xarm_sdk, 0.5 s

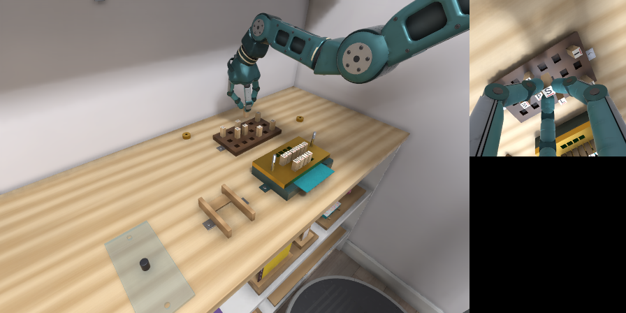R 649 35 902, 2 -15 -99, -82 -56 7, 13, tips 0 -15 152, 13 7 152, -12 7 152. Base. Camera 95 487 1261, 62 -47 -63, -58 -81 2
arm.set_servo_cartesian([649.3, 34.9, 901.9, 175.7, -7.8, -55.0])
arm.set_gripper_position(74)
arm.move_thumb(0.0, -15.3, 151.8)
arm.move_index(12.7, 7.3, 151.8)
arm.move_middle(-12.4, 7.2, 152.0)
base.move(0.0, 0.0, 0.0)

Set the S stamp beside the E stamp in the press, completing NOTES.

arm.set_servo_cartesian([530.2, 24.6, 927.1, 175.3, -7.7, -55.0])
arm.set_gripper_position(0)
arm.move_thumb(0.0, -9.6, 149.1)
arm.move_index(5.4, 2.7, 148.4)
arm.move_middle(-4.3, 2.7, 147.5)
